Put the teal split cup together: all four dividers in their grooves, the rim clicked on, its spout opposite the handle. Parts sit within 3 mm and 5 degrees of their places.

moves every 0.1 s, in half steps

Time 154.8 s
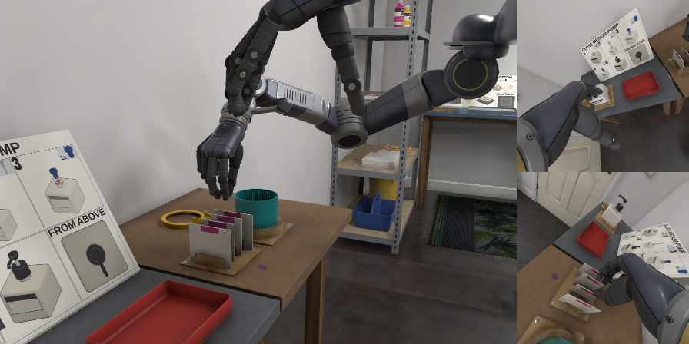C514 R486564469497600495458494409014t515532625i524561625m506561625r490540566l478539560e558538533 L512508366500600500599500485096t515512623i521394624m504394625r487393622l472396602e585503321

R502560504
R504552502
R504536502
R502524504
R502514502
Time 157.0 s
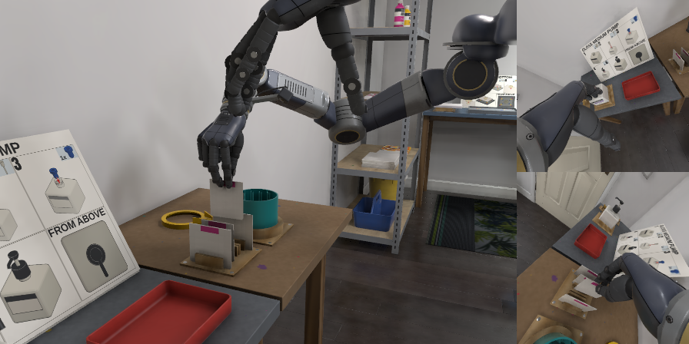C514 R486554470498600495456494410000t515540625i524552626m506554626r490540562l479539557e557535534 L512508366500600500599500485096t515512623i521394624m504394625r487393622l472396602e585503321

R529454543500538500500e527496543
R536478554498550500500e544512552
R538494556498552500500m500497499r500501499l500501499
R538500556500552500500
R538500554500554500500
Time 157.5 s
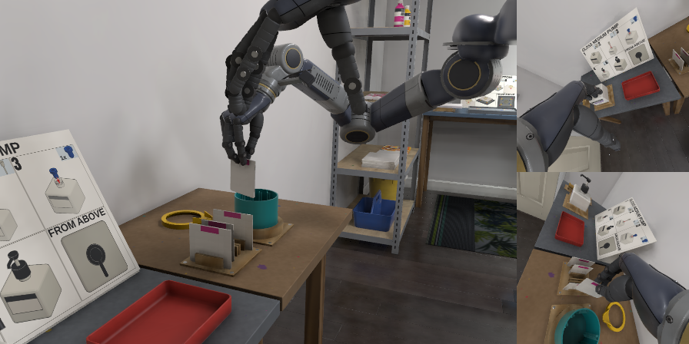C514 R495548484495600496422493438000t515540625i524552626m507554625r490541560l478540555e568538546 L512508366500600500599500485096t515512623i521394624m504394625r487393622l472396602e585503321

R538500554500554500500
R538502554500552498500
R538502554500552498500
R536502552500550500500e530508517
R529504543502542500500
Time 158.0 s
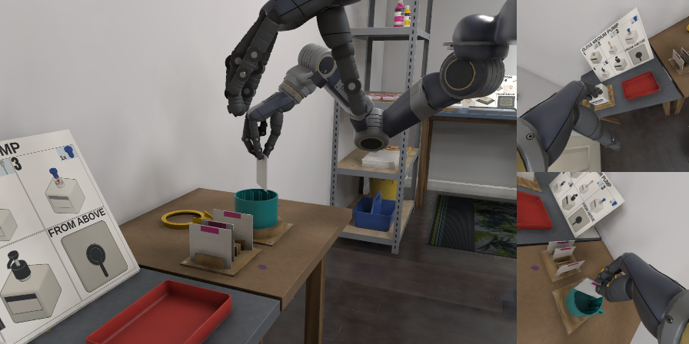C514 R505548499493600498402492483000t515540625i524552626m507554625r490541560l478540555e579543551 L512508366500600500599500485096t515512623i521394624m504394625r487393622l472396602e585503321

R522506532502530498500
R514510519500518498500
R507512507
R504508502
R502504502
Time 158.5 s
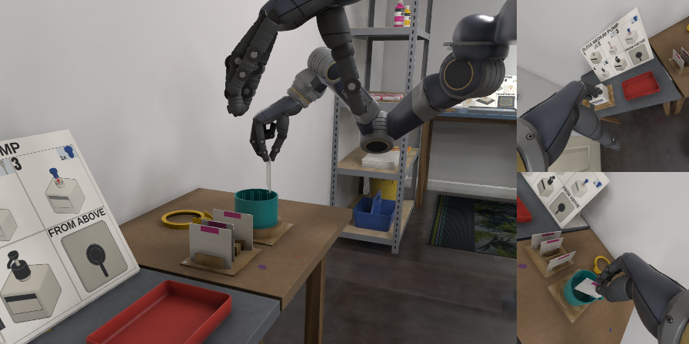C514 R508551503493600499400493499000t515540625i524552626m507554625r490541560l478540555e582545552 L512508366500600500599500485096t515512623i521394624m504394625r487393622l472396602e585503321

hold
hold
hold
R502500500498504500500
R504502500496510500500
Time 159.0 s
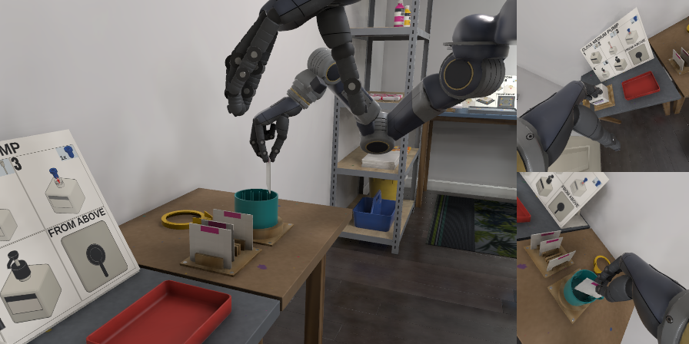C514 R508551503493600499400493501000t515540625i524552626m507554625r490541560l478540555e582545552 L512508366500600500599500485096t515512623i521394624m504394625r487393622l472396602e585503321

R504504502494514501500
R502506502496512500500
R502508500498506500500
R504510500
R504512502
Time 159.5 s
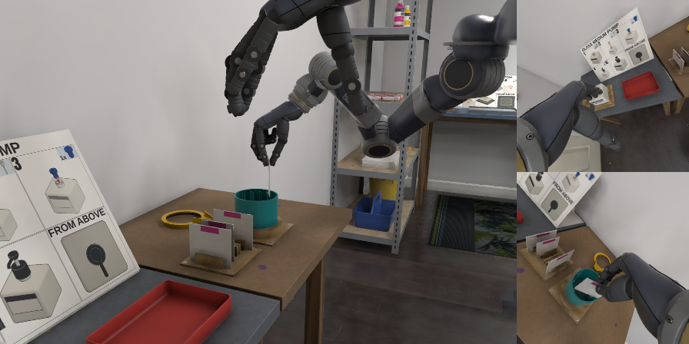C514 R508554503493600496401494508000t515540625i524552626m507554625r490541560l478540555e583548550 L512508366500600500599500485096t515512623i521394624m504394625r487393622l472396602e585503321

R504512502
R504510502
R502512502
R502518500
R502522500
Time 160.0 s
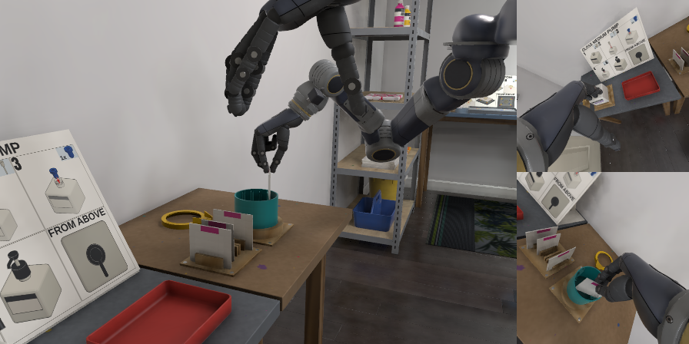C514 R508558503493600497401493508000t515540625i524552626m507554625r490541560l478540555e585550549 L512508366500600500599500485096t515512623i521394624m504394625r487393622l472396602e585503321

R502530502e518514498
R502540502e524518495
R502542502e525524491
R502542502e525524489
R502542500e523522489
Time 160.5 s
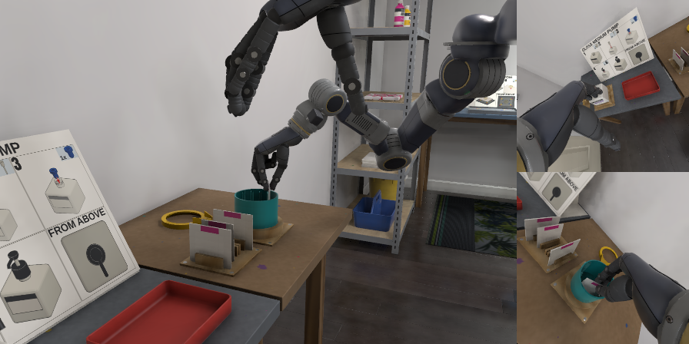C514 R508569503493600497401493508000t515540625i524552626m507554625r490541560l478540555e591556548 L512508366500600500599500485096t515512623i521394624m504394625r487393622l472396602e585503321

R502538500e521518492
R502526502
R502514502
hold
hold
hold
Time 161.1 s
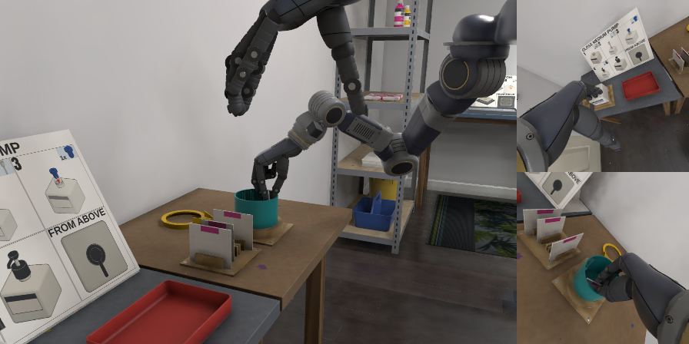C514 R508574503493600496401493508000t515540625i524552626m507554625r490541560l478540555e595559546 L512508366500600500599500485096t515512623i521394624m504394625r487393622l472396602e585503321

Rt500503499i500499500m500499500
R502496500t500501500i500499500m500499500
R502494500t500498500i500501500m500501500
R502492502t500497500i500503500m500503500
R502490502t500496500i501508501m500505500
R502486502t500493499i501513500m500508500r500500501l500500501
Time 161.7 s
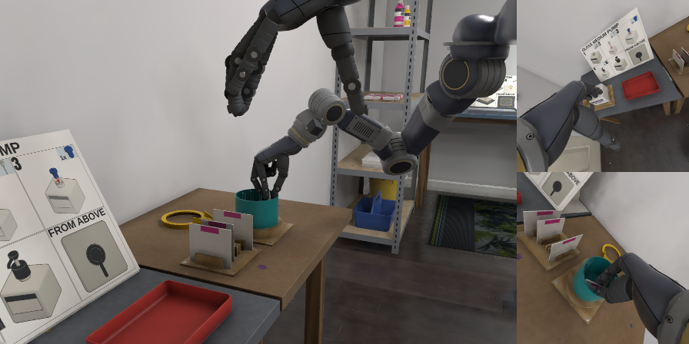C514 R508573503493600497401493508003t515536625i524552626m507557626r490541560l478540555e594558546 L512508366500600500599500485096t515512623i521394624m504394625r487393622l472396602e585503321

R502478500t500495500i500512500m500504500r500500502l500499502
R502474498t500496500i500508500r500499504l501498503
R497470492500490500500t500499500i499501499r500500504l501499503
R488470483500476500500i500498499r500500502
R479478472500460502500t500501500r500500502l500500502
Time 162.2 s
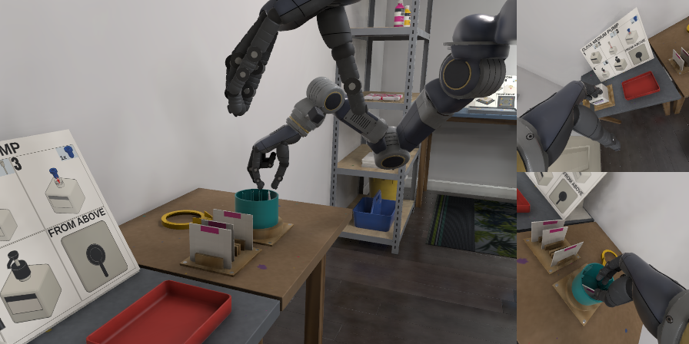C514 R507566501494600496400494499015t515532624i524562626m507561625r490540565l479539558e589554548 L512508366500600500599500485096t515512623i521394624m504394625r487393622l472396602e585503321

R472488461502448502500
R469494457502444502500e465468510
R469496455500442502500
R471498457500440502500
R469498457500440502500
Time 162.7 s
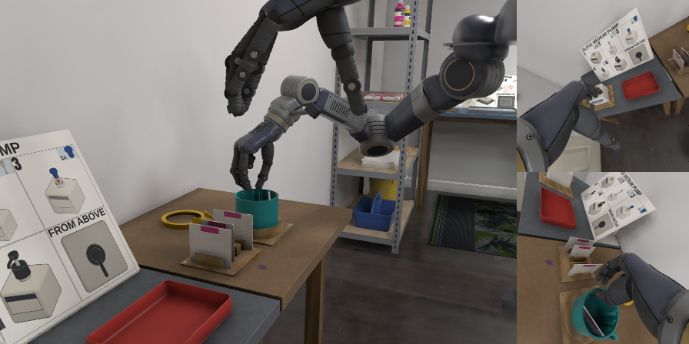C514 R498564489495600495415493449014t515533625i524561626m507561625r490540566l479539560e579546549 L512508366500600500599500485096t515512623i521394624m504394625r487393622l472396602e585503321

R469502455500442502500
R469506455502442502500
R471518457502444502500
R474530461500448502500
R483540476500466502500
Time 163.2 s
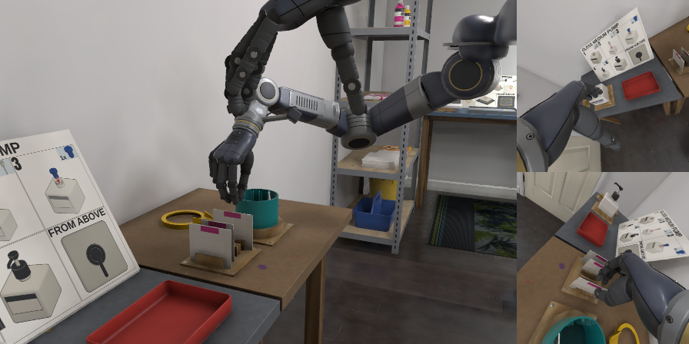C514 R490568477498600494453494412014t515533625i524561626m507561625r490540566l479539560e565540541 L512508366500600500599500485096t515512623i521394624m504394625r487393622l472396602e585503321

R495540492500484502500e494506485
R502530500e504508496
R502518502e504506498
R502508502
R502502502
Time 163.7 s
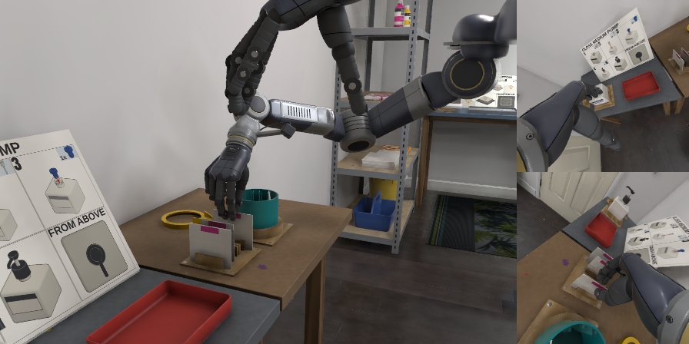C514 R489575476498600494459494409014t515533625i524561626m507561625r490540566l479539560e565542538 L512508366500600500599500485096t515512623i521394624m504394625r487393622l472396602e585503321

hold
hold
hold
Rt500506500i500494500m500494500
hold
Rt500506500i500494500m500494500
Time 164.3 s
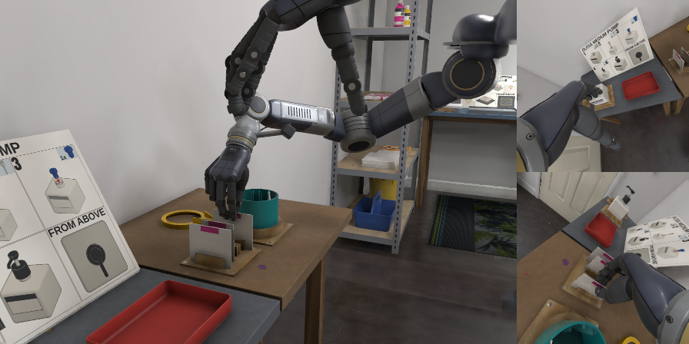C514 R489575476498600494459494409004t515537625i524556626m507556626r490540566l479539560e565542539 L512508366500600500599500485096t515512623i521394624m504394625r487393622l472396602e585503321

Rt500506500i500494500m500494500
R502486502t500505500i500494500m500495500
R502466502t501505498i499497498m499497498r500500499l500500499
R502442500t501506497i499498498r500500497l501500498
R502422500t501507497l501500497
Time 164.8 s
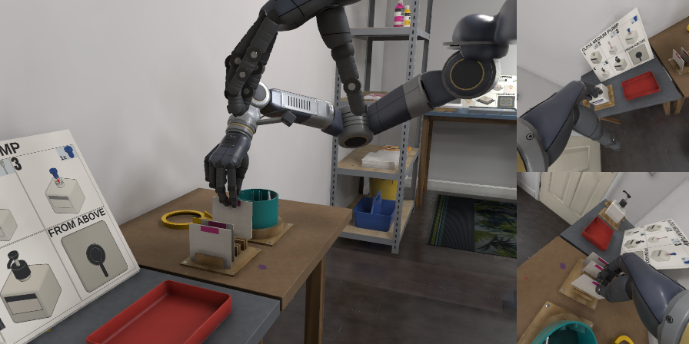C514 R488566476497600494459494409000t515540624i524554625m506553625r490540564l479539558e563539539 L512508366500600500599500485096t515512623i521394624m504394625r487393622l472396602e585503321

R504410504500504500500t501506498m500498499r500500497e481454512
R507408509500510500500r500500497l500500498
R513426523500524500500
R522454534500540502500
R525478544502550502500t500505499m500497499r500501499l500501499
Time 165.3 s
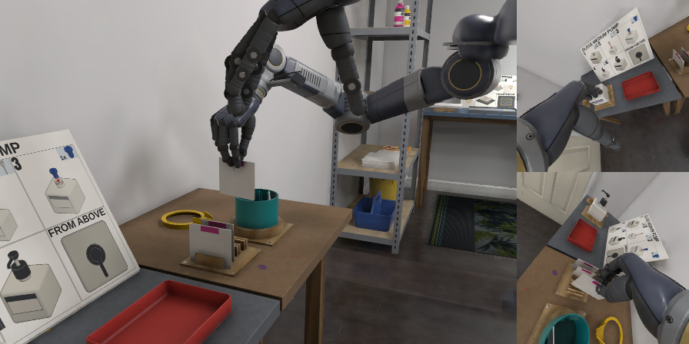C514 R492548481495600496439494421000t515540624i524554625m506554625r490540561l479539556e564531545 L512508366500600500599500485096t515512623i521394624m504394625r487393622l472396602e585503321

R527492545502552502500
R527498543502552502500e538506532
R525502542502554500500e533504529
R525502542502554500500e529504523
R525500544502552502500e524504517
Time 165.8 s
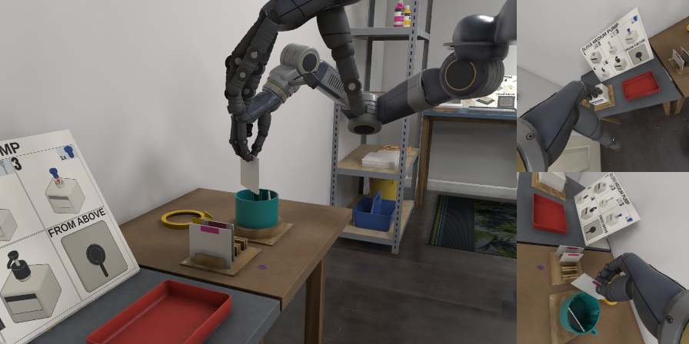C514 R498548493493600501409494460000t515540625i524554625m507554626r491541560l479540555e574533554 L512508366500600500599500485096t515512623i521394624m504394625r487393622l472396602e585503321

R525500542502552502500e519504512
R524502540502550500500e513502509
R520506534502542500500
R515508525502530500500
R510508515502518500500
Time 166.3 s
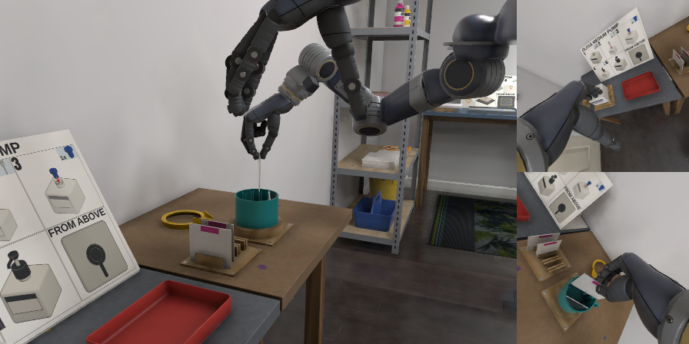C514 R503549502493600505400493497000t515540625i524554625m507554626r491541560l479540555e578535556 L512508366500600500599500485096t515512623i521394624m504394625r487393622l472396602e585503321

R505510506
R502508502
R502504502500500500500
hold
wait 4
R504504500502498498500
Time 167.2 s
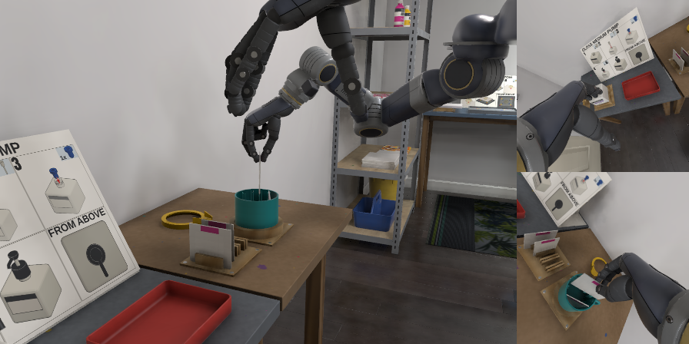C514 R503551503493600505400493498000t515540625i524554625m507554626r491541560l479540555e578536556 L512508366500600500599500485096t515512623i521394624m504394625r487393622l472396602e585503321

R506508497502496496500
R506510499
R504512500
R504512498
R504512498
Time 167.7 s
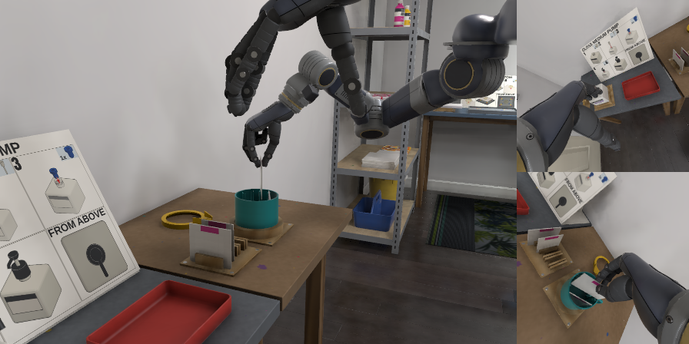C514 R504554502495600506400495497000t515540625i524554625m507554626r491541560l479540555e579537555 L512508366500600500599500485096t515512623i521394624m504394625r487393622l472396602e585503321

R502512500
R502512504496500500500
R503518508492500501500
R503524508492500501500
R503532506e518516502
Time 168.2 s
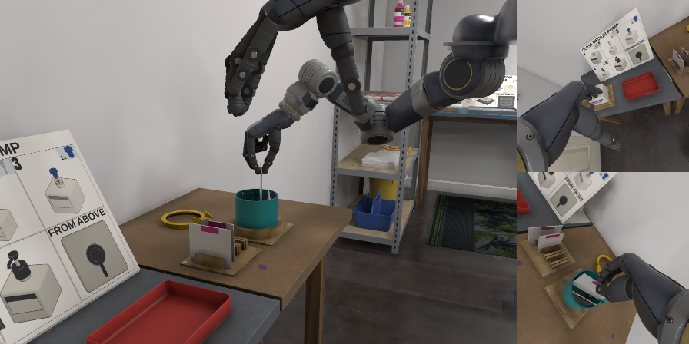C514 R504559503495600502400495497000t514540625i524554625m507554626r491541560l479540555e583541555 L512508366500600500599500485096t515512623i521394624m504394625r487393622l472396602e585503321

R502538504
R502542502
R502542500
R502540500
R502536502
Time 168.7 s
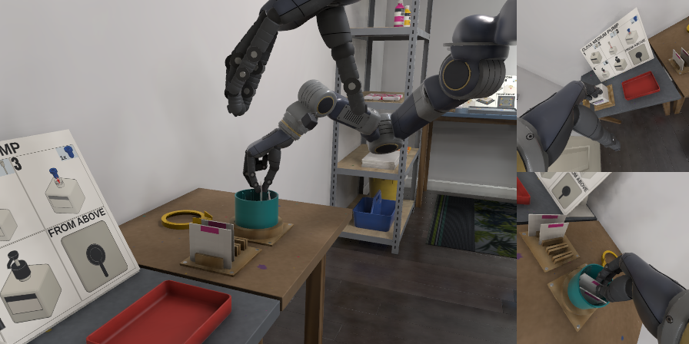C514 R504570503495600501400495497000t514540625i524554625m507554626r491541560l479540555e588547554 L512508366500600500599500485096t515512623i521394624m504394625r487393622l472396602e585503321

R502526502
R502514502t502505498r499501499l500501499
R502506500
hold
hold
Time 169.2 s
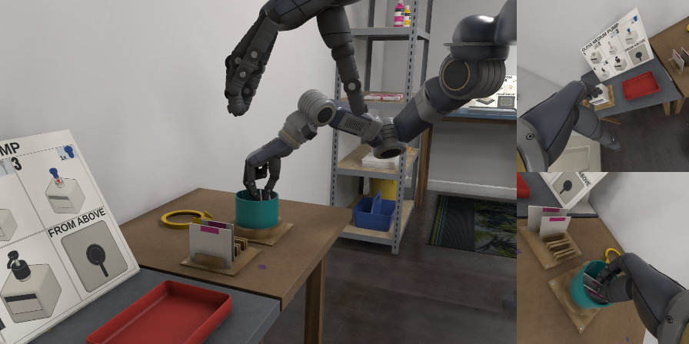C514 R504574503495600501400495497000t515540624i524554625m507554626r490542559l478541554e589549553 L512508366500600500599500485096t515512623i521394624m504394625r487393622l472396602e585503321

hold
R502496502t500503499i500499500m500498499
Rt500500501i500500501m500500501
R502494502t500498500i500502500m500502500
R502492500t500497500i500503500m500503500
R502490500t500496499i500504499m500504499
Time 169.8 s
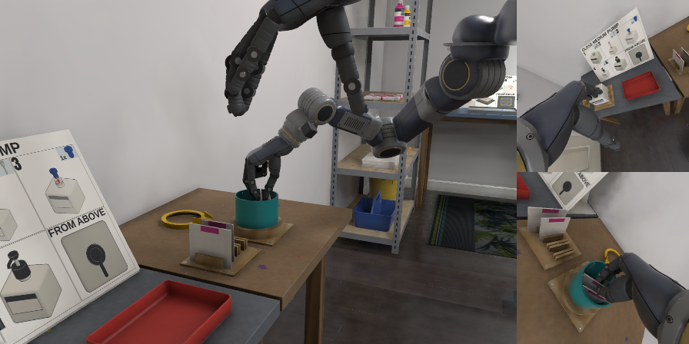C514 R504573503495600501400495497002t515538625i524555626m507555626r490542559l478541554e589549553 L512508366500600500599500485096t515512623i521394624m504394625r487393622l472396602e585503321

R502486500t500495500i500506500m500507500r500500502l500500501
R502480500t500496500m500505500r500498503l500500502e491484507
R502474498t500497500r500499505
R495468489498492500500r500499504l500500502
R487468473498480500500r500500502
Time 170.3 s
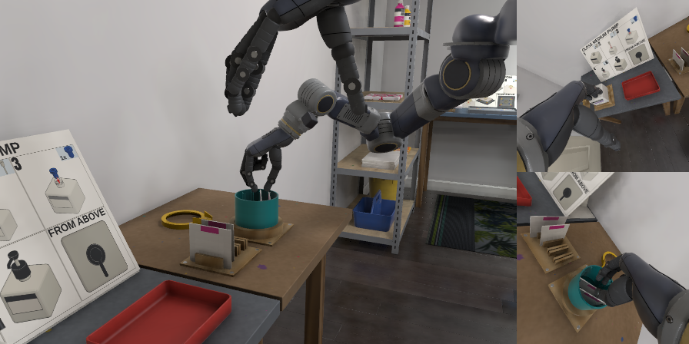C514 R503567502495600501400495494014t515533624i524561626m507561626r490540564l478541556e586545554 L512508366500600500599500485096t515512623i521394624m504394625r487393622l472396602e585503321

R474476449500464500500r500500502l500500502
R466486429500452500500
R461494420498446500500
R459498416498444500500l501499501e440474468
R459498416498444502500e438470463
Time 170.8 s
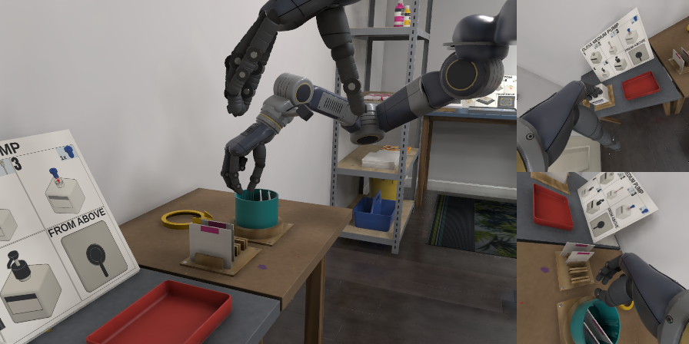C514 R493564483496600498412496452014t515533624i524561626m507561626r490540566l478541558e572538549 L512508366500600500599500485096t515512623i521394624m504394625r487393622l472396602e585503321

R459498416498444502500
R459500418498444502500
R459504418496444500500l500499501
R461518424496448500500
R468534433498456502500
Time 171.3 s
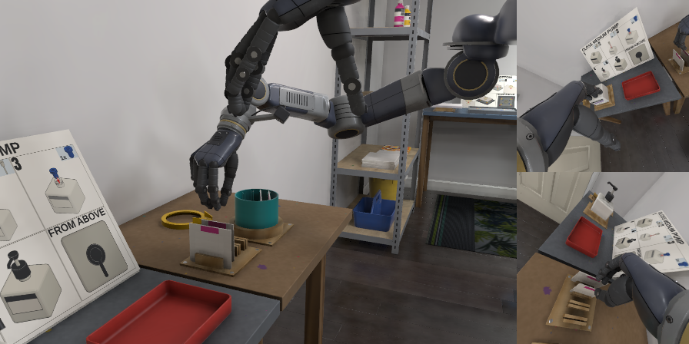C514 R482566460498600495448494415014t515533624i524561626m507561626r490540566l478539560e555533532 L512508366500600500599500485096t515512623i521394624m504394625r487393622l472396602e585503321

R481542460498472502500
R495542489
R502530502
R504516504500500502500
R502508504
